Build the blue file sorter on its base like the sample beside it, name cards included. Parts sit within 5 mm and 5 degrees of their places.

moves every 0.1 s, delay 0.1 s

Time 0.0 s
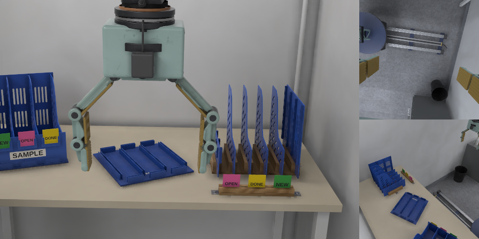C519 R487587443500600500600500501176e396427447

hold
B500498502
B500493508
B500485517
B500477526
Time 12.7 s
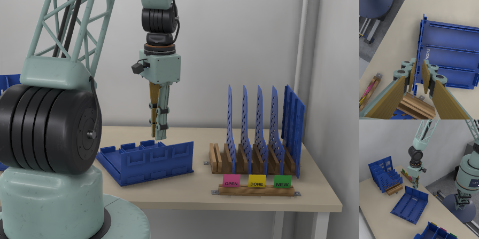C519 R488629609500600501456499590016e472445547

R537465512499520501500
R546475514499524501500
R551482516499527500500
R552488517499528499500
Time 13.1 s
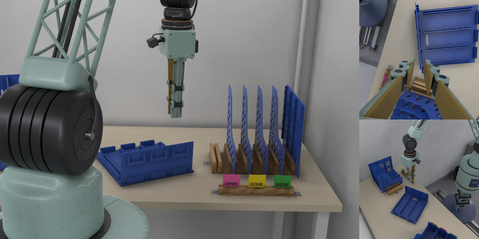C519 R502614613499600501480499598024e478440539

R553490517500528499500
R554489516500528499500
R553490516500528499500
R552490517500528498500
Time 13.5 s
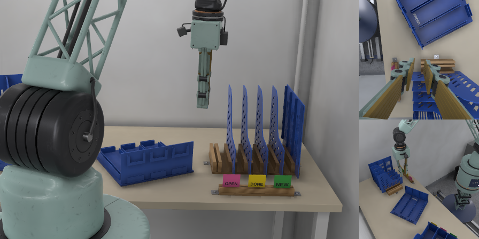C519 R523608620499600500519501598024e489444540

R553489516501528498500
R553489517501528498500
R553489516501528498500
R552490517500528498500
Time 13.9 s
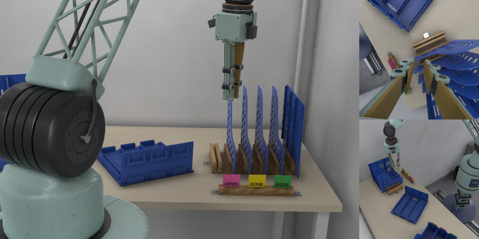C519 R544604626499600500556501583024e499450543

R553490517500528498500
R552490517501528499500
R552489516501527499500
R552489516501527498500
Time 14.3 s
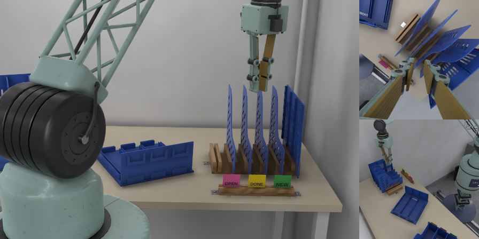C519 R566599633499600499584502554024e511458546

R553490517501528498500
R549492516501526498500
R544496513501523498500
R531504510501517499500
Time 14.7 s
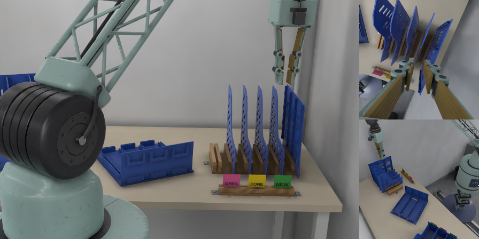C519 R587594639499600500598501518024e522469550

R518512506501510499500
R508514503
R501509502
R499502501500500498500
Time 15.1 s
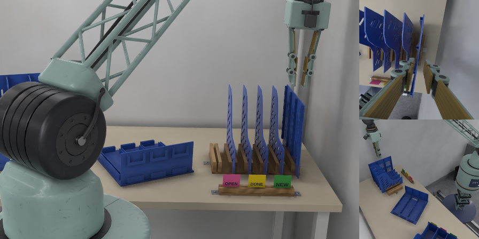C519 R596597641498600500600502501024e528477553

hold
hold
hold
R501508500
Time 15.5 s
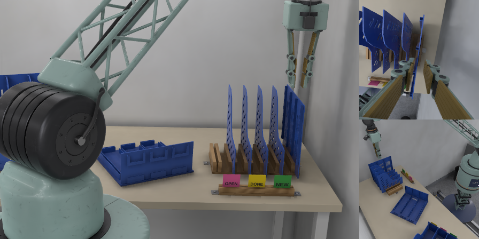C519 R596598641500600500600500501024e528476553

R500515500
R500523500
R500523500
R500521499
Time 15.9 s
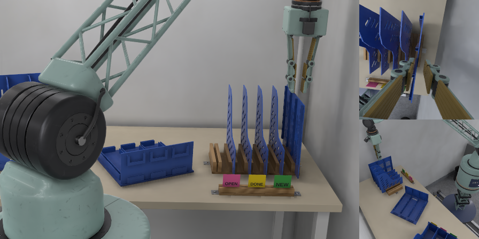C519 R596603642500600500600500501024e528478554

R501518499
R500510500
hold
hold
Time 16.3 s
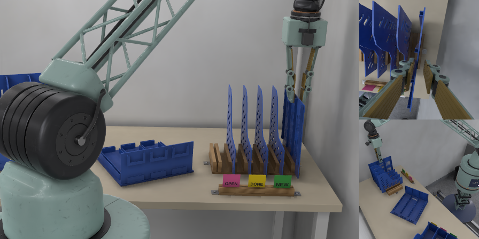C519 R596610641500600500600500501024e530481555

R500499500501500500476
hold
hold
hold
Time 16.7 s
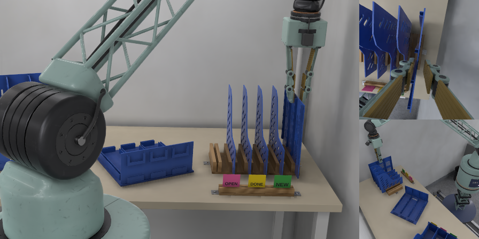C519 R596610641500600500600500501023e529480555

hold
hold
R500499500
R500490500
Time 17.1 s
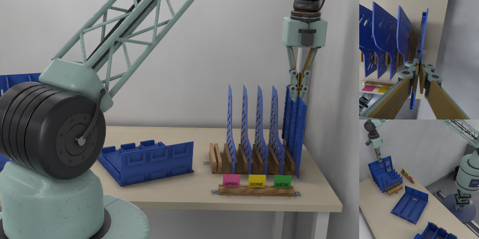C519 R596610641500600501600500501002e530480555

R500477500
R500460500
R500448500
R500441500
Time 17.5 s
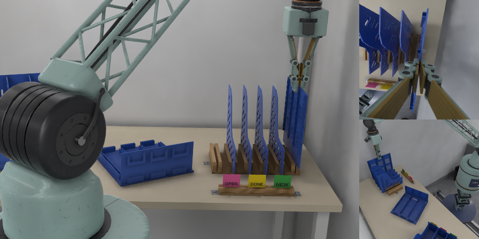C519 R596599641500600501600500501002e528477553

R500441500
R500442500
R500442500
R497442500499499501500
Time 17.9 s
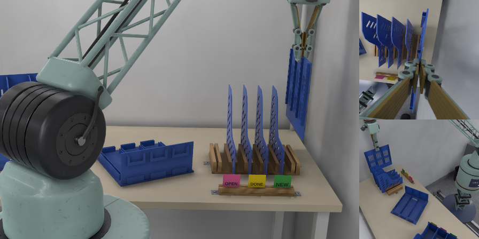C519 R596575641500600501600500501002e525470549

R494443500500497501500
R487445499500494500500
R479448498500491500500
R468458497500487500500
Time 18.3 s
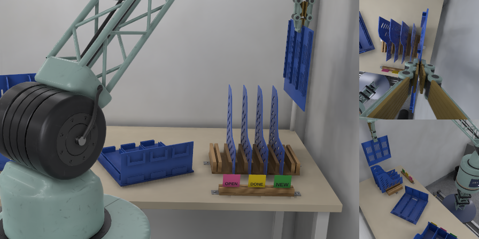C519 R593552641500600501600500507002e522466547

R459471496500483501500
R453487495500481501500
R452499496500481501500
R453508496499480501500
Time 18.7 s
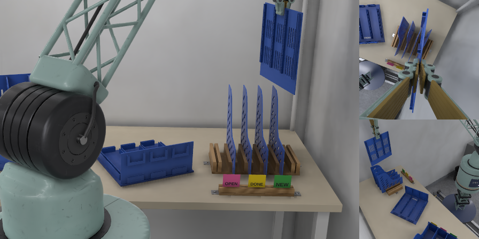C519 R576542640500600501595499531002e511455541

R453512497499480501500
R452512499500480501500
R453513501500481501500
R453512503500481501500
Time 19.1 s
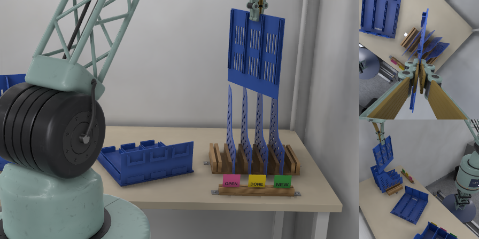C519 R556547639500600502582499557002e499446537

R454513505500481501500
R453512505500480501500
R453513507500480501500
R454513508500480501500
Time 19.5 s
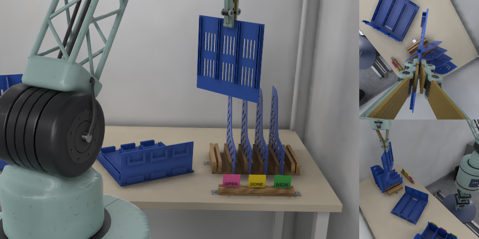C519 R537553641500600502563499577002e489442536

R454513509501481501500
R454513510501481501500
R454513510501480501500
R454513512501480501500
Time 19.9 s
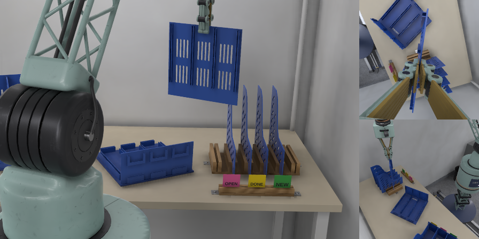C519 R518559645500600502539498592002e481440537

R453513512500480501500
R454513513501481501500
R455514512501481500500
R454513511501480501500
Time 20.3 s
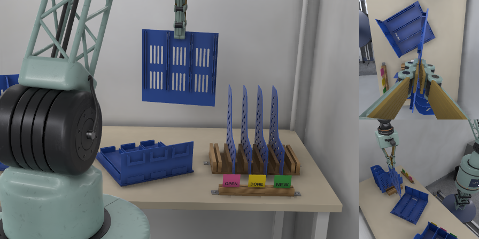C519 R499565651499600502512498599002e473441541

R453513512501480501500
R454514513501480501500
R455517512501481501500
R455522512501481501500
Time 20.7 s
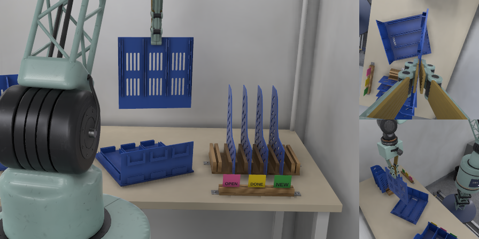C519 R480571656499600502483498598002e464442545

R457530511502482501500
R463540510501484500500
R471545507501487500500
R481549505501492501500
